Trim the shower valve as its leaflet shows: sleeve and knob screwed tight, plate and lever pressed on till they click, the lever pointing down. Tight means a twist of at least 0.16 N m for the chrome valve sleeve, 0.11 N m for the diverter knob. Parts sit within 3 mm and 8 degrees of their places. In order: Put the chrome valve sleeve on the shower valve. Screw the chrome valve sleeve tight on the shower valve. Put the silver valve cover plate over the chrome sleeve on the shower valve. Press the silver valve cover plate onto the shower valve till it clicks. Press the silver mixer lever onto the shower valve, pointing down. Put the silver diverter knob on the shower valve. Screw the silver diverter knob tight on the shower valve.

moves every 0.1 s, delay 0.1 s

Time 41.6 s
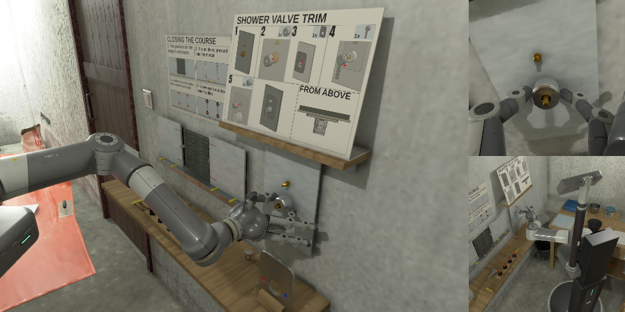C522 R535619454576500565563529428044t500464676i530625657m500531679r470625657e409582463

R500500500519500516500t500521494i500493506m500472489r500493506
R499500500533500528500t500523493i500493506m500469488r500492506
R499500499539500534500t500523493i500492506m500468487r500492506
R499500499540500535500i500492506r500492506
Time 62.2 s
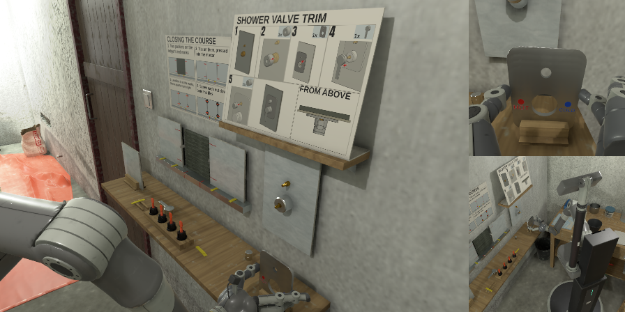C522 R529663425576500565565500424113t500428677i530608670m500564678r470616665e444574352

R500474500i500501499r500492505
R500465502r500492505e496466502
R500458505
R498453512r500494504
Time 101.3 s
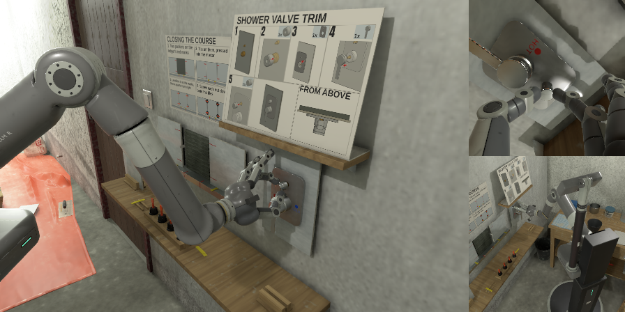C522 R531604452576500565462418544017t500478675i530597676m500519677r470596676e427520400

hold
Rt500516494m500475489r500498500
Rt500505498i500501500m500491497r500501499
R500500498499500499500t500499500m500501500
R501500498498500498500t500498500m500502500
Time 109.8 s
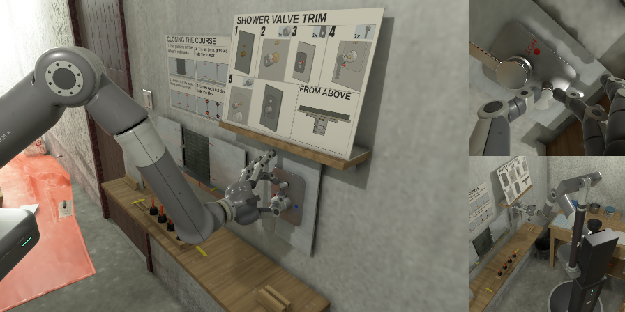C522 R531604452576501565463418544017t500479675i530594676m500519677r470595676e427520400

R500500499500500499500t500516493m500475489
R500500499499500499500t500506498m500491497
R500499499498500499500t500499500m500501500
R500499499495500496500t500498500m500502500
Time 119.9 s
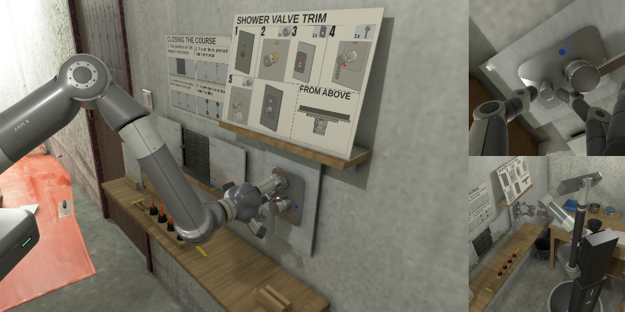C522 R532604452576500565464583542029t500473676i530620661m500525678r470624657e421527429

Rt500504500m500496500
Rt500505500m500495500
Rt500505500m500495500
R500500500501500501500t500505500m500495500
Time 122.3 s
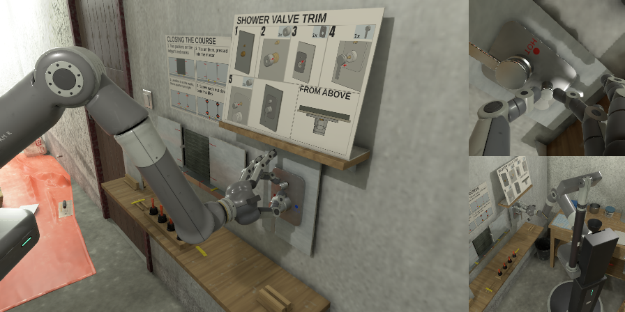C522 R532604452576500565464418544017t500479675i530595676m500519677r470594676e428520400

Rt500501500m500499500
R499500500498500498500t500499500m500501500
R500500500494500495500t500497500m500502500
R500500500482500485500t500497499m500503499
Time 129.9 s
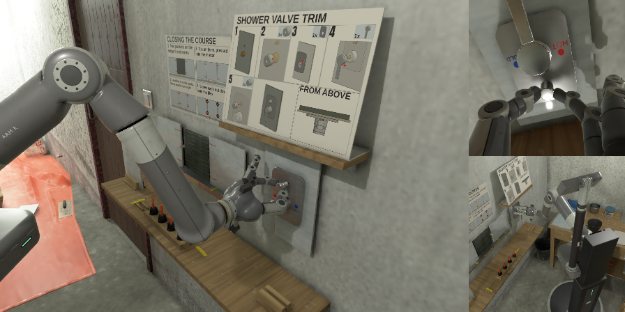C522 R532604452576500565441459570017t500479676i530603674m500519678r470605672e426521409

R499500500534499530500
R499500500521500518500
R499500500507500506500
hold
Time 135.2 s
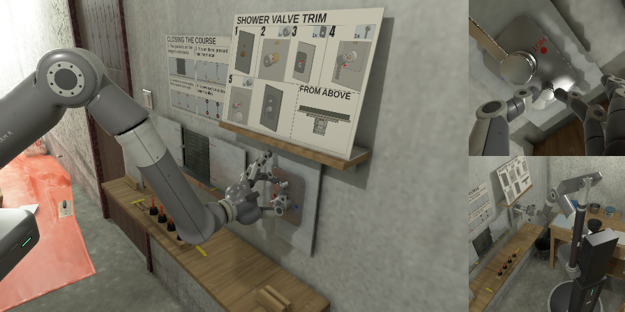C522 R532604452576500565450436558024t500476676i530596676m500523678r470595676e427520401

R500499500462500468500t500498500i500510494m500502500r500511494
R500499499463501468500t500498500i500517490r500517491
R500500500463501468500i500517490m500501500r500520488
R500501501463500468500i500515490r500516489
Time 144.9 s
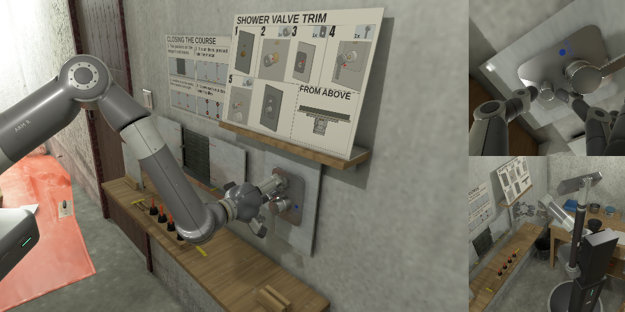C522 R532604452576500565464583542026t500474676i530625657m500524678r470619662e421527429

Rt500505500m500495500
R500500500501500501500t500504499m500494498
R500500500t500512495i500495504m500481492r500503498
R500500500501500501500t500520491i500493506m500470485r500499501
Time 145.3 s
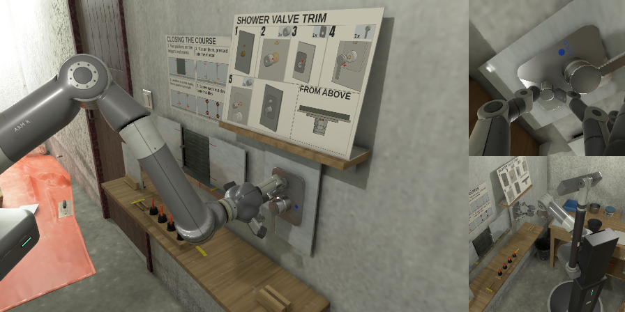C522 R532604452576501565463582543020t500477676i530624657m500521678r470619662e421527429

R500500499502500501500t500522490i500493506m500467483r500495504
R499500499504500503500t500522490i500492506m500467484r500492506
R499500499517500514500i500492506r500492506
R499500499531500526500i500492506r500494504
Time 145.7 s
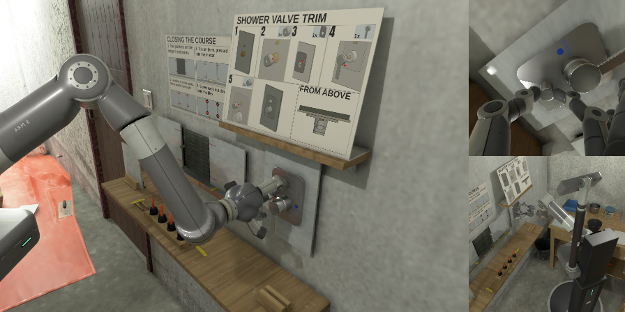C522 R532604453576500565458577548017t500479675i530615665m500519677r470614666e421527428

R499500499537500532500i500492505r500494504
R499500499538500533500i500492505r500495503
R499500499538500532500i500493504r500495503e506493476
R499500499538500532500i500492504r500495503
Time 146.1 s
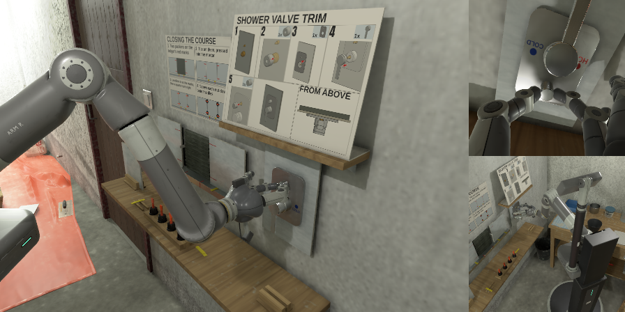C522 R532604453576500565436515575017t500479675i530606671m500519677r470607671e424523417

R499500499538500532500
R499500499538500533500i500494503r500496502
R499500499538499533500i500494502
R499500500535499530500
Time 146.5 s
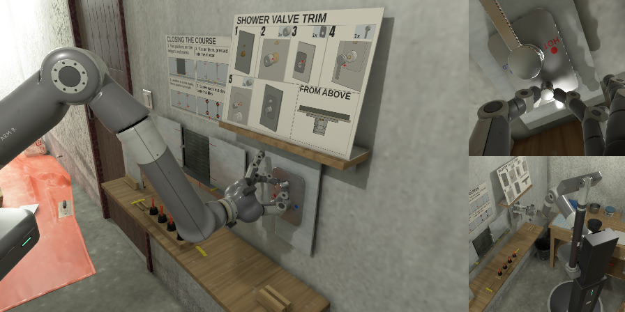C522 R532604452576500565447443563017t500479675i530598675m500519677r470602673e427520406

R499500500522500518500i500497501r500497501
R499500500507500506500
Rr500497501
Rr500496502
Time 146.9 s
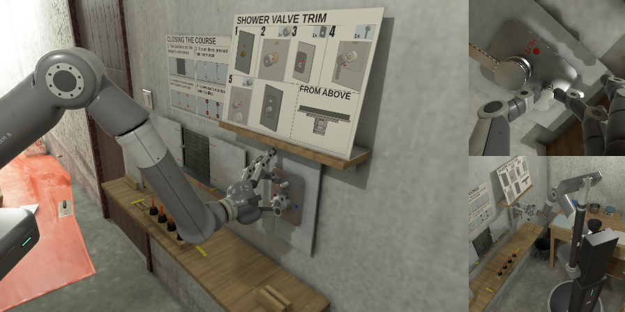C522 R533604452576500565463418544017t500479675i530594676m500519677r470598675e428520399

Rt500517493m500475489r500497501
Rt500506498m500491497r500501500
R499500500499500500500t500499500m500501500
R499500500498500499500t500498500m500502500
R499500500495500496500t500497500m500503500
R500500500482500485500t500497500
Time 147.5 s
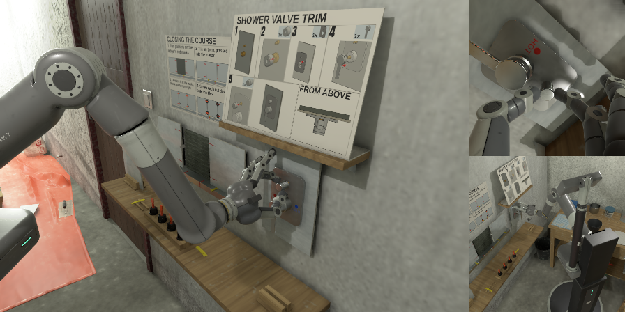C522 R532604452576501565462419545022t500477676i530594676m500522678r470598675e428520399

R500499499469500473500t500497500i500502499m500502500r500502499
R500499500463500468500i500507497r500506496e494503528
R500500500462500468500i500516492m500502500r500514491
R500500501463500468500t500499500i500517491r500519487
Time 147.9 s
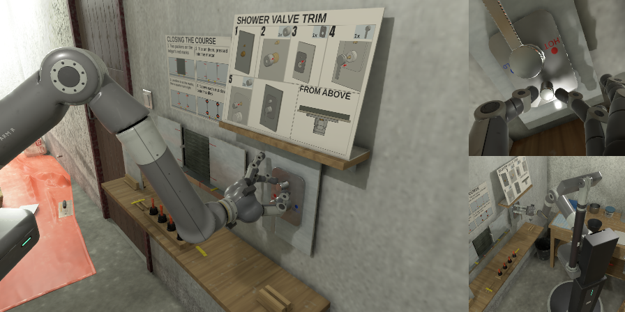C522 R532604452576501565440461570027t500474676i530596675m500524678r470600674e426521407

R500500500463500468500i500516490r500518488
R500500500462500468500t500499500i500515489
R500499500465501470500i500511491r500507495
R500499500479501481500i500508494r500503497
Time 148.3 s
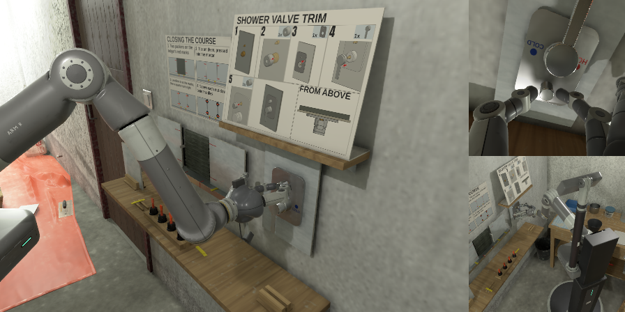C522 R532604452575501566438535570029t500473676i530617664m500525678r470621660e424523418

hold
Rr500503497
Rr500505496
R500500500500500500500t500504500i500501499m500496500r500504497
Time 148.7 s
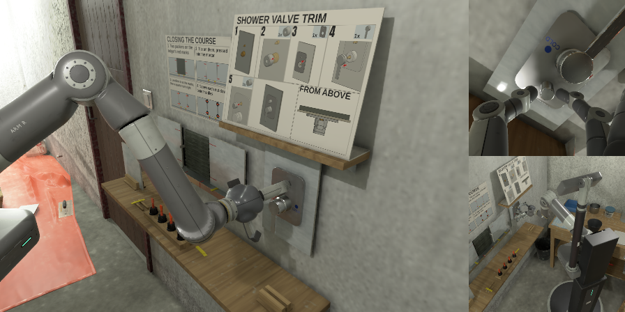C522 R532604452576500565447558562030t500472676i530624658m500525678r470621660e423524422

R500500500t500505500
Rt500505500m500496500
R500500500501500501500t500505500m500495500
R500500500t500505500
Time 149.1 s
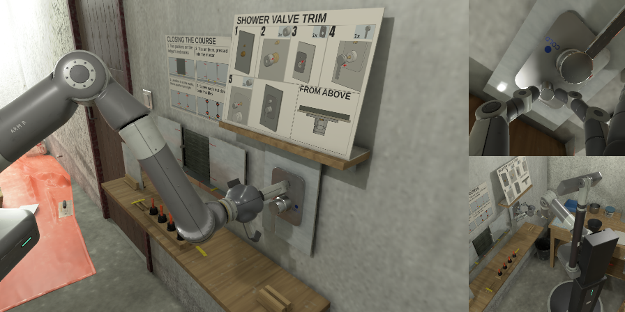C522 R532604452576500565447558562023t500476676i530623659m500522678r470624658e423524422

Rt500504499i500501499m500493498r500501499
R500500500501500501500t500512495i500498502m500481492r500498502
R500500500502500501500t500520491i500494505m500469485r500494505
R500500500505500504500t500522490i500491507m500467484r500491507
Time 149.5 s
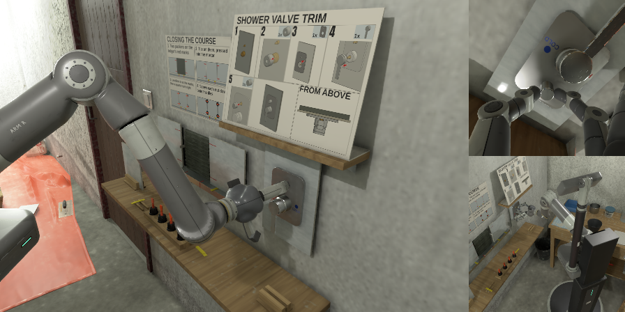C522 R532604452576501565446556563019t500478676i530622659m500520678r470623659e423524422

R499500500517500515500t500522490i500491507m500467484r500491507e502497491
R499500500531500526500i500494504r500494505
R499500500537500531500i500497502r500497502
R499500499538500532500
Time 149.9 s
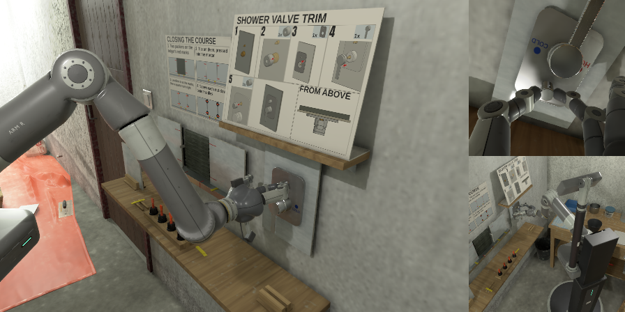C522 R532604452576500565437525574017t500479675i530609669m500519677r470610669e424523417

R499500500538500532500r500498501
R499500500538500532500r500497502
R499500500538499533500
R499500500535499530500i500502499r500496502e504498479
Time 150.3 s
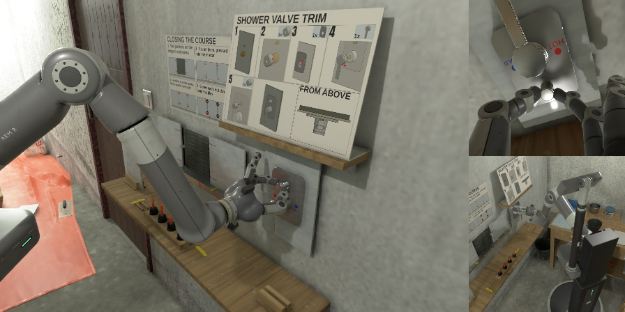C522 R532604452577500564444451567017t500479675i530606672m500519677r470607670e427521405

R500499500521500518500r500499501
R499500501507500506500r500499500
Rr500499501
Rr500501499
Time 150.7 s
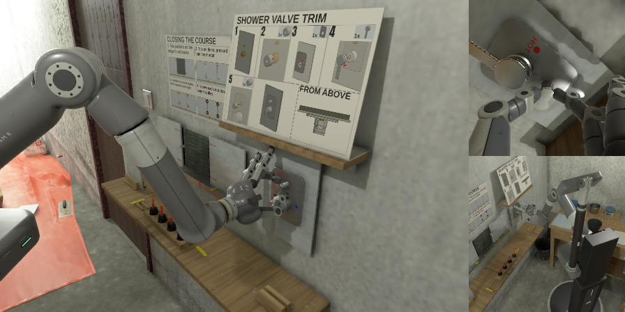C522 R533604452576500565463418544017t500479675i530607671m500519677r470606671e428520399

R500500500500500500500
hold
hold
hold
R500500500500500500500
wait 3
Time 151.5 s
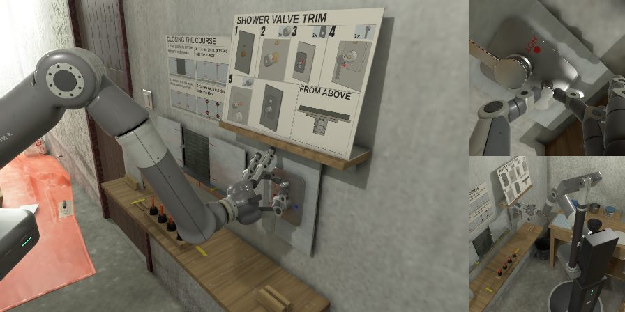C522 R533604452576500565462419544017t500479675i530608671m500519677r470603674e428520399

Rt500521491m500469486r500506496
R499500501t500510496m500485494r500503499
R499501501500500501500t500499500m500499500r500501500
R499501501499499500500t500498500m500501500
R499501501496499497500t500497500m500502500
R500500501485500488500t500497500m500503500r500499501
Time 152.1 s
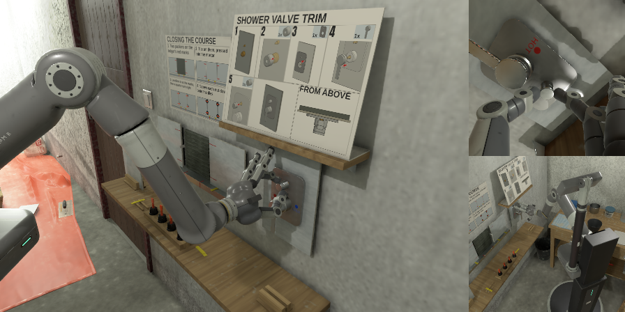C522 R532604452576500565461420545021t500477676i530608671m500521678r470603673e428520399

R500500500474500478500t500497500i500502499m500503500r500503498
R500500500470500474500
R500500500469500474500i500506495r500509494
R500499500469501474500t500499500m500501500r500512492
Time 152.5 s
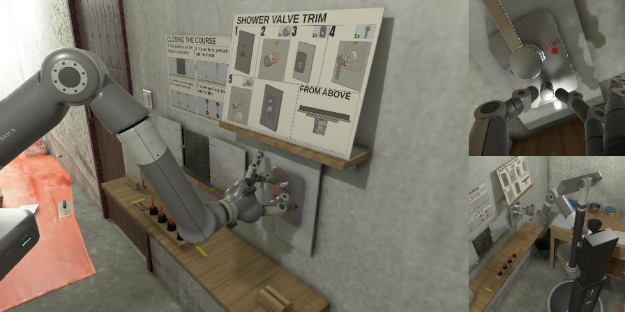C522 R532604452575501566440459569027t500474676i530608670m500524678r470605672e427521406

R500499500472501475500t500499500i500513490r500515489
R500500500483500485500t500499500i500514489m500501500r500513490
hold
Ri500505496r500505496
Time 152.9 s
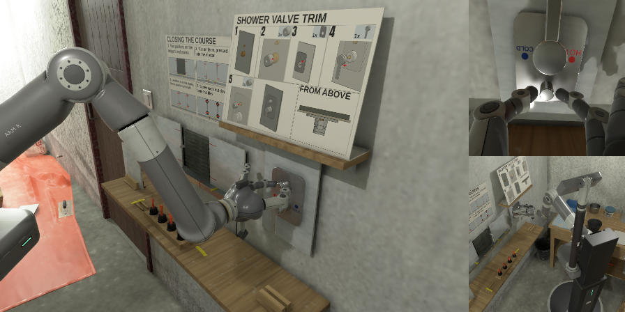C522 R532604452576501565435502576029t500473676i530618663m500525678r470621661e425522413

R500500500500500500500i500505496
R500500500t500504500i500505495m500496500r500503497
Rt500505500i500504496
Rt500505500m500495500
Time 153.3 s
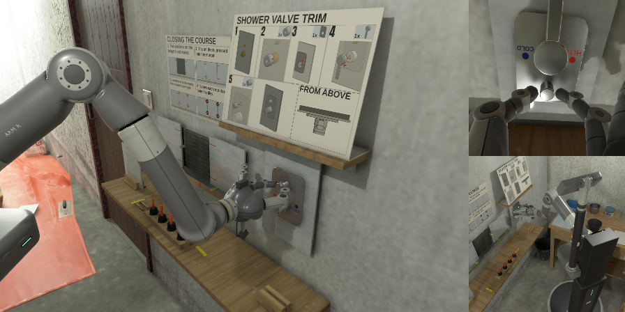C522 R532604452576501565435502576027t500474676i530621660m500524678r470624658e425522413

Rt500505500m500495500
Rt500501500m500499500
Rt500508497i500502498m500488495r500497503
Rt500516493i500499501m500475489r500493506
Rt500522490i500495504m500467484
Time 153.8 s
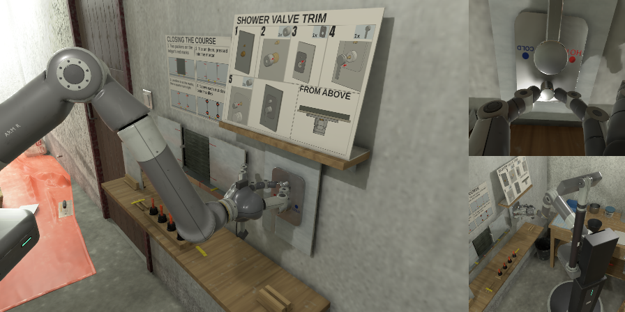C522 R532604452576501565435502576020t500477676i530620661m500521678r470625657e425522413

R500500500502500501500i500493505r500492506
R499500500509501507500t500522491i500492506m500468485r500492506
R499500499517501514500i500492505r500492506
R500500499520500518500i500492505r500492505e502498489
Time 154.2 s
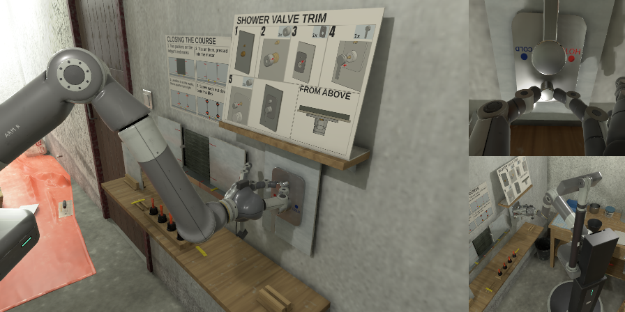C522 R532604453576500565435495576017t500479675i530613667m500519677r470615664e425522412

R500500499519500517500r500492505
R500499500512500510500t500521491i500493504r500492505
R500498499505500503500i500493504r500492505
Rr500492504
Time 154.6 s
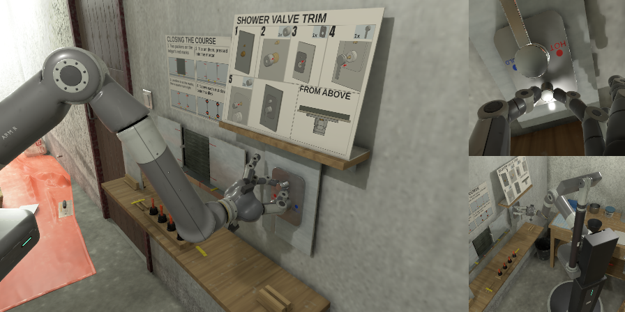C522 R532604452576501565440462571017t500479675i530605672m500519677r470606671e426521408

hold
hold
Ri500498501r500496501
R500498500
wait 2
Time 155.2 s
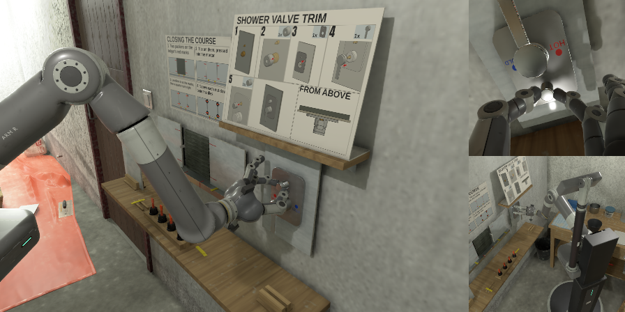C522 R532604452576500565440462570017t500479675i530598675m500519677r470594676e426521407

R500498499500500500500t500511496m500483494
Rt500501500m500499500
R500498499499500499500t500498500m500501500
R500498500495500496500t500497500m500502500
R500499500482500485500t500497499m500503499
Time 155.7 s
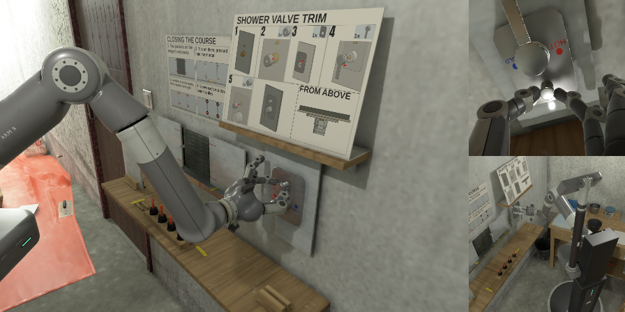C522 R532604452576500565439464571021t500477676i530598675m500522678r470594676e426521408

R500501500472500476500t500497500i500502499r500503499
R500501501480500483500t500498500
R500501501493500494500i500508496m500501500r500509496
Rt500498501i500515491m500501501r500515491
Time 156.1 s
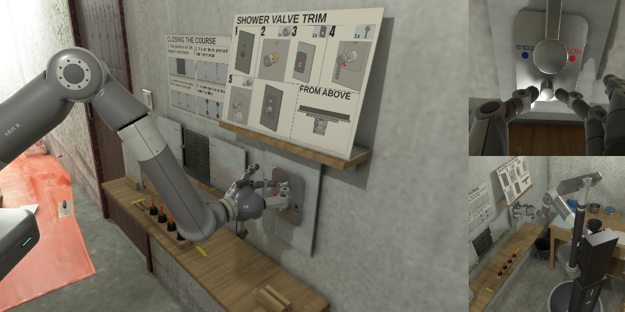C522 R533604453576500565435502576026t500475675i530600675m500524677r470597675e425522413

Ri500518487m500501501r500517490
Ri500515489r500516490
Rt500499500i500511492m500501500r500511492
R499501499i500507494r500510492
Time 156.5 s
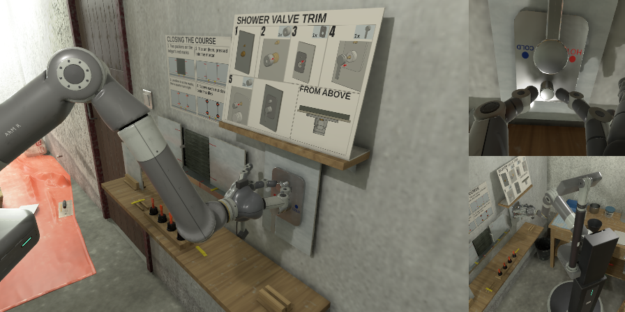C522 R532604452576500565435502576029t500473676i530619662m500525678r470616664e425522413

R499501500r500507494
Ri500503497
Ri500503497
R500500500i500503497r500501499
Ri500503497
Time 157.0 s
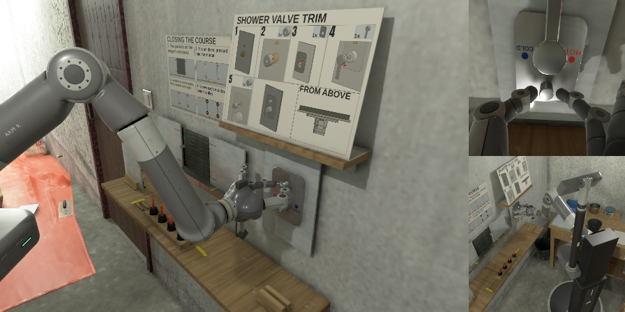C522 R532604453576500565435502576030t500473676i530620661m500526678r470624657e425522413

Rt500505500i500505495m500495500
hold
Rt500505500
Rt500501500m500495500
Rt500499500m500495500
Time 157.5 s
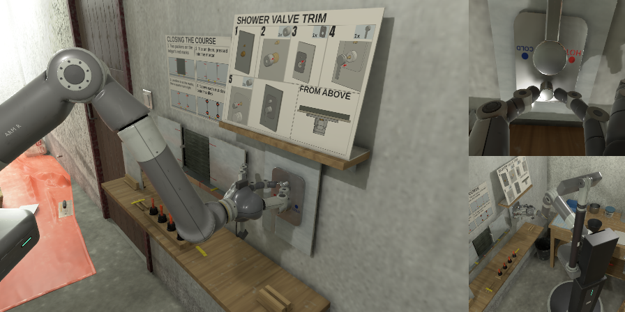C522 R532604452576500565435502576022t500476676i530619662m500522678r470624657e425522413

Rt500505498i500505496m500493498r500499501
Rt500514495i500502499m500482492r500496504
Rt500523491i500497502m500471486r500493506
R500500499505500504500t500524490i500492506m500469484r500492506
R500500499513500511500i500492506m500468484r500492506
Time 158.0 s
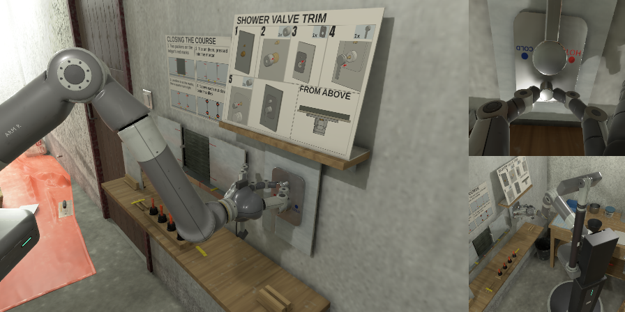C522 R532604453576500565435502576018t500478676i530620661m500519677r470621660e425522413

R500500500519500516500i500492506r500492506
R499500500521500518500i500492505r500492505
R500500500516500514500i500492505r500492505
R500498499508500507500i500492505r500492505
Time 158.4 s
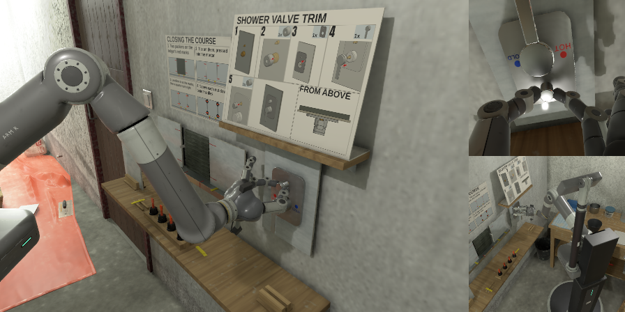C522 R532605453576500565438469572017t500479675i530610669m500519677r470611667e426521408

Ri500492505r500492505
Rr500492505
Ri500497501r500491504
hold
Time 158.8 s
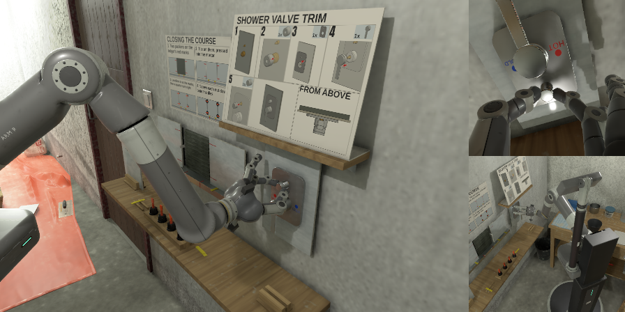C522 R532604453576501565440461570017t500479675i530601674m500519677r470602673e426521407

Ri500499500r500495502
R500497499i500497501
Ri500496502
hold
hold
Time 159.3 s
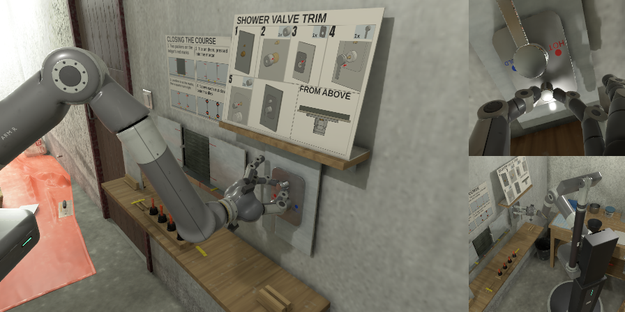C522 R532604453576501565440461570017t500479675i530597675m500519677r470594676e426521407

R500497499500500499500t500511496m500483493
Rt500501500i500501499m500499500
R500498499499500499500t500498500m500501500
R500498499498500498500t500497500m500502500
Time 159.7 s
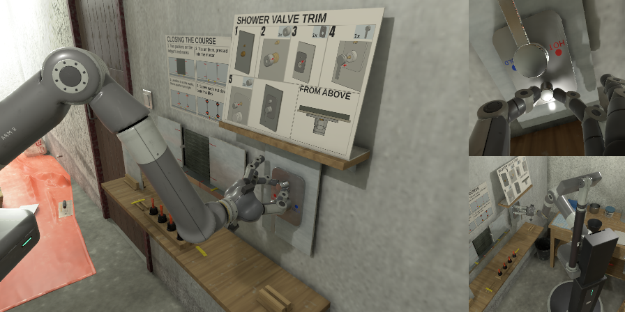C522 R532604452576501565440462570018t500478676i530595676m500520678r470594676e426521407

R500500500497500498500t500496500m500503500
R500501501498500498500
hold
Ri500512494m500502500r500514493
